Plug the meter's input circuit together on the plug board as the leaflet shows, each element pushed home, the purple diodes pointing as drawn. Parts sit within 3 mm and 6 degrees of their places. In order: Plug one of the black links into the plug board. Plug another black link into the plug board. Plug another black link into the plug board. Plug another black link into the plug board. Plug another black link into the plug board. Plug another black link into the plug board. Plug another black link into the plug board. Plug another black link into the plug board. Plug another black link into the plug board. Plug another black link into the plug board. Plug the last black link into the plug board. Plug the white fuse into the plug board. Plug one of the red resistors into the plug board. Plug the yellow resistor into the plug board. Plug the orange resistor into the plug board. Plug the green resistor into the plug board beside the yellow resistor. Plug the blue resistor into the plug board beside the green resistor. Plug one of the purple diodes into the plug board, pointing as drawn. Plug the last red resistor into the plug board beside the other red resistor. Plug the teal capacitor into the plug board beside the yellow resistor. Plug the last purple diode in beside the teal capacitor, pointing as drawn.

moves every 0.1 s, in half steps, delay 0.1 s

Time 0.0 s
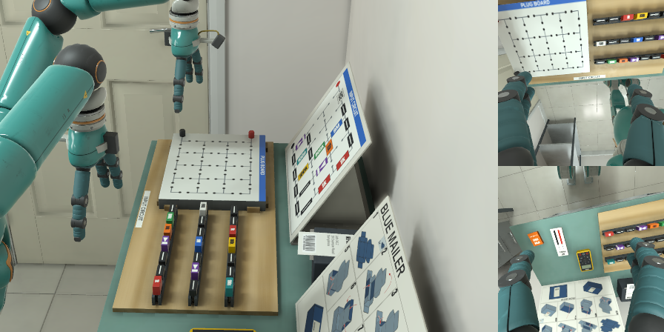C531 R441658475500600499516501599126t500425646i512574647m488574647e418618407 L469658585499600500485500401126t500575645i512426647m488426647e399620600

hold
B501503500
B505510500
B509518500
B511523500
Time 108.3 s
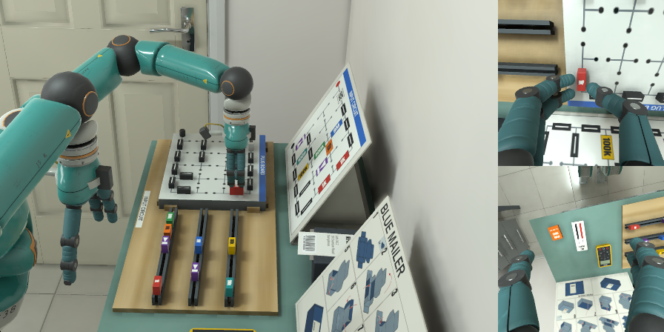C531 R443658450500600499516501599126t500425646i512574647m488574647e411625389 L496711583500600496507504600021t500519645i512481646m488482646e430653622

L499498474501528502500i500488500
L499500467502534499500
L499500460502536499500t500503500m500497500
L499500457500536500500
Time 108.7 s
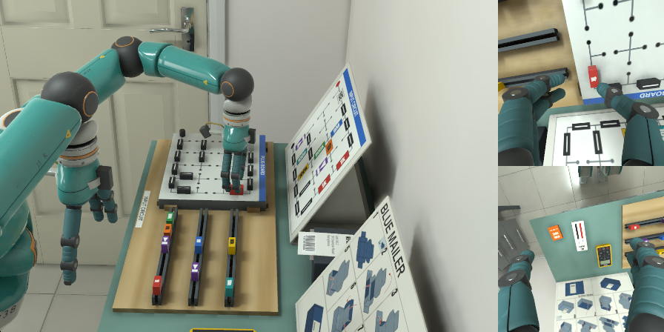C531 R443658450500600499516501599126t500425646i512574647m488574647e411625389 L496711576499600497531503595044t500531645i512470646m488470646e434653619

L499500457500534500500
L499500457502534499500
L499500457502536499500
L498500458500536500500
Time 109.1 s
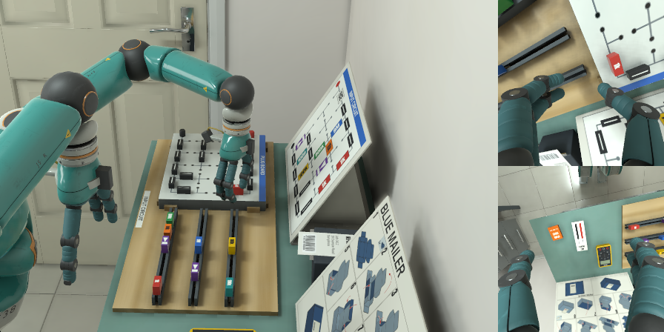C531 R443658450500600499516501599126t500425646i512574647m488574647e411625389 L496711567499600498555502583046t500532645i512469646m488469646e439654616

L498500458500534500500e519498482
L498500455502534499500e521494478
L499500457502536499500
L498502458500536500500
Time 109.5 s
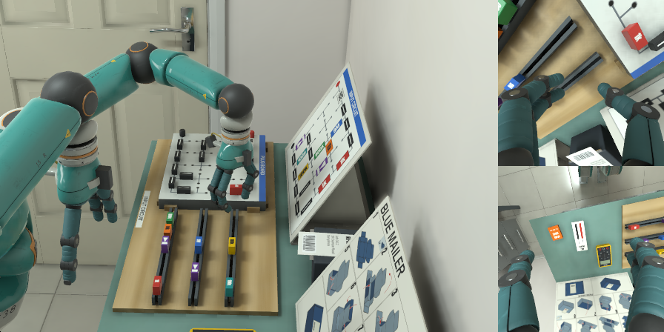C531 R443658450500600499516501599126t500425646i512574647m488574647e411625389 L495711557499600499576502565046t500532645i512469646m488469646e444654611

L498502458500534500500
L499500457500534500500
L499498457501534497500
L499500457501534497500
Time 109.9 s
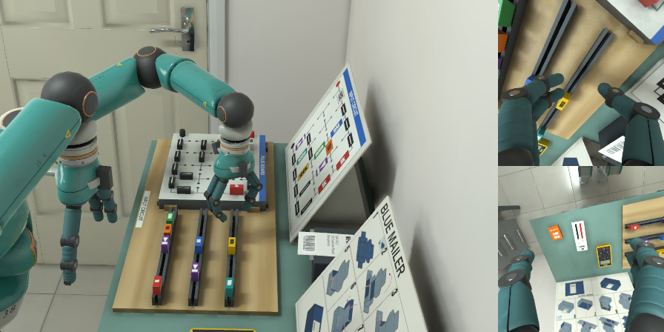C531 R443658450500600499516501599126t500425646i512574647m488574647e411625389 L495711548499600500590501543046t500532645i512469646m488469646e448654606

L498500458500536500500
L498500458500536500500
L498504458499534498500
L498508462499534498500
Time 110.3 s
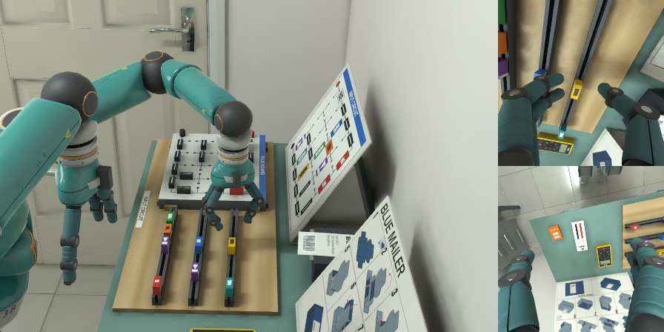C531 R443658450500600499516501599126t500425646i512574647m488574647e411625389 L495711538499600500598501517046t500532645i512469646m488469646e453655600

L499512470500532500500
L500516478500526500500
L500510490
L501502497499504498500
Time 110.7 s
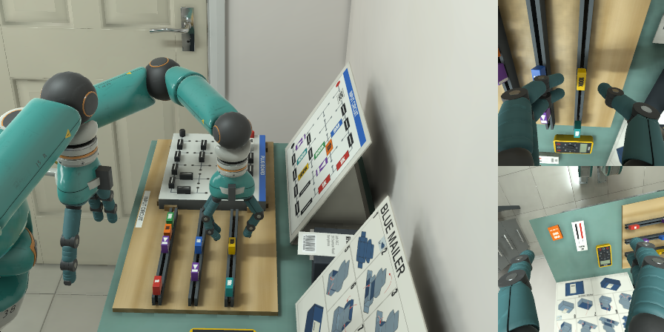C531 R443658450500600499516501599126t500425646i512574647m488574647e411625389 L494714534499600500600501499046t500532645i512469646m488469646e455657597

hold
L500500500
L500504500t500496500i500503500m500504500
L500516500t500489500i500511500m500512500
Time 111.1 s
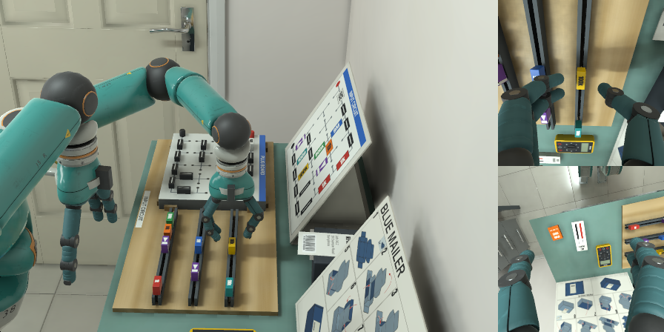C531 R443658450500600499516501599126t500425646i512574647m488574647e411625389 L494714533500600500600500498046t500532645i512469646m488469646e455657597

L499526503t500489500i500511500e499502503
L499526503500498500500t500488500i500511500m500512500
L500518500t500489500i500511500m500512500
Lt500497499i500502499m500503499
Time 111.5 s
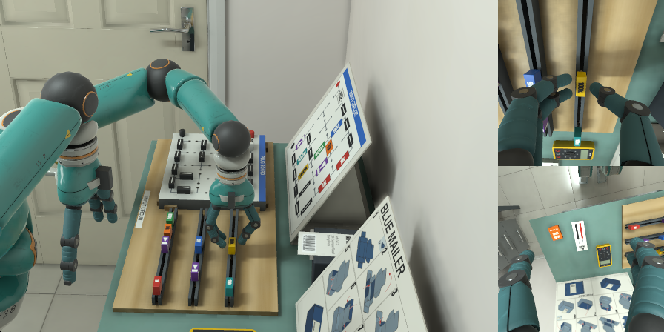C531 R443658450500600499516501599126t500425646i512574647m488574647e411625389 L494719534500600500600500499017t500517645i512483646m488484647e455658598

L500504500t500487495i500511497m500511496
Lt500501500i500504500m500503500
L501498502i500498501m500499501
L500486500t500489495i500507497m500509496
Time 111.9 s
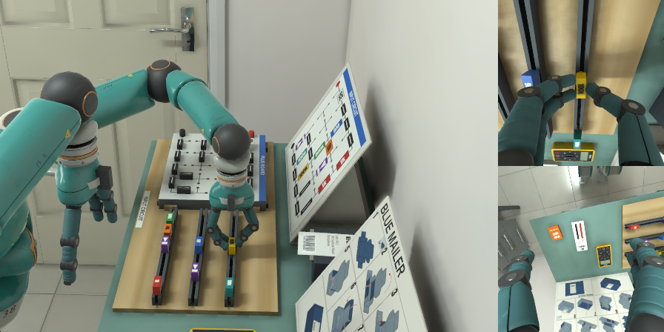C531 R443658450500600499516501599126t500425646i512574647m488574647e411625389 L494719534500600500600500499012t500516645i512486646m488487647e455658598

L500472500t500475487i500517492m500518491
L500452500500490500500t500469481i500524488m500524487
L499440503501478502500t500471482
L496448512501470502500i500524488m500525487
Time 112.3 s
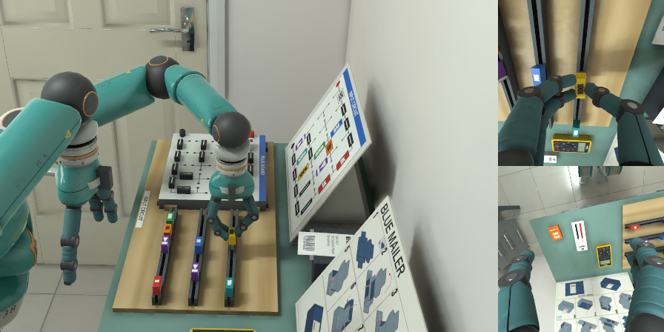C531 R443658450500600499516501599126t500425646i512574647m488574647e411625389 L494710534500600500600500508007t500512643i512487645m488488645e455654597

L491462523499466503500t500472483
L483480543498466501500
L477494559500466500500
L475500570501464502500
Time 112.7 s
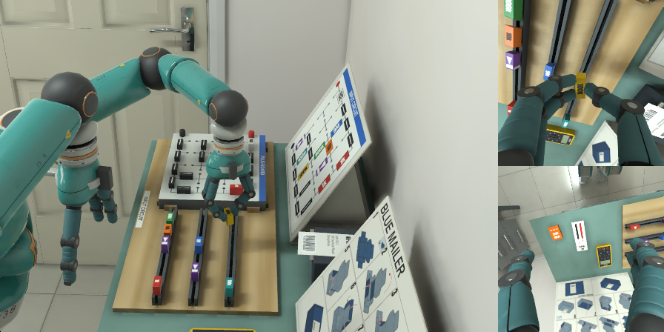C531 R443658450500600499516501599126t500425646i512574647m488574647e411625389 L491705543499600500594501533007t500512643i512487645m488488645e449652604

L474500576499464503500
L474502579499464503500
L473502577499464503500
L472500575498464501500
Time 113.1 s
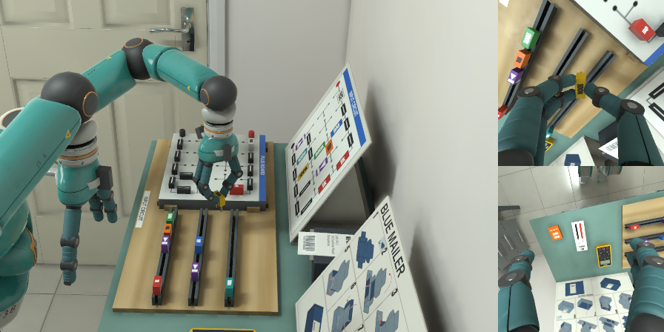C531 R443658450500600499516501599126t500425646i512574647m488574647e411625389 L485705560498600499581502558007t500512643i512487645m488488645e437652617

L473500577498464501500
L473500577499466503500
L473500577501466502500
L473500577501466502500
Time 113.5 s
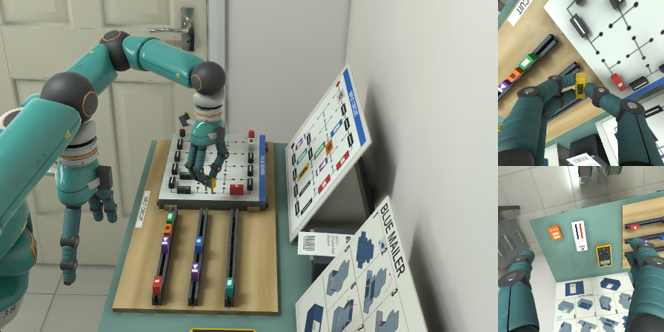C531 R443658450500600499516501599126t500425646i512574647m488574647e411625389 L479705577498600497563503578007t500512643i512487645m488488645e422651626

L474500576498466501500
L473500577498464501500
L473500577500464500500
L473500577501464502500
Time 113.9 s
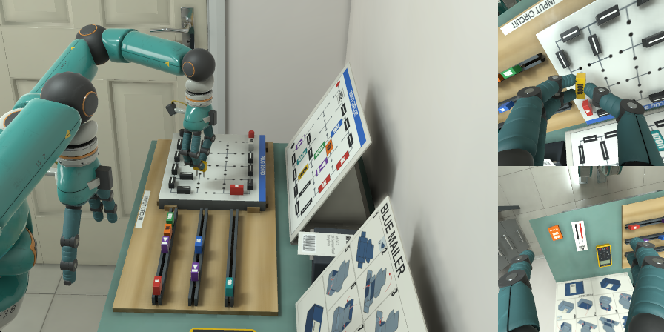C531 R443658450500600499516501599126t500425646i512574647m488574647e411625389 L474705592498600496542504590007t500512643i512487645m488488645e411650630

L473500577499464503500e443500512
L473502574498464501500e445504511
L477502569500466500500e448504509
L481506557500470500500
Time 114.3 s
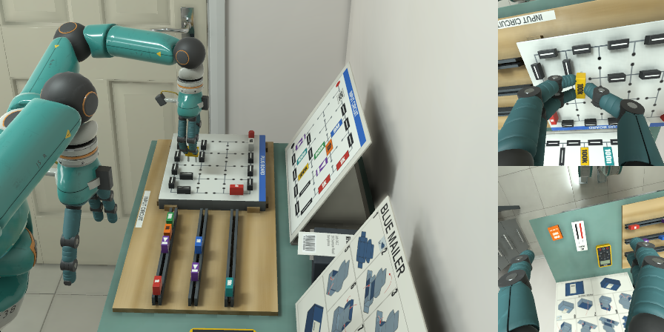C531 R443658450500600499516501599126t500425646i512574647m488574647e411625389 L468705608499600495516505599007t500512643i512487645m488488645e398650633

L487508538500476500500
L494506519500486500500
hold
L500500500
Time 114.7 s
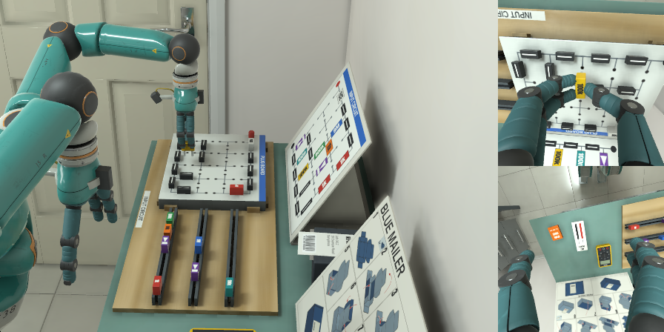C531 R443658450500600499516501599126t500425646i512574647m488574647e411625389 L465706615500600495501505600007t500512643i512487645m488488645e392650633

hold
L500502500
L502516499501504502500
L501530497501508504500
L499532498499508503500
L500528500
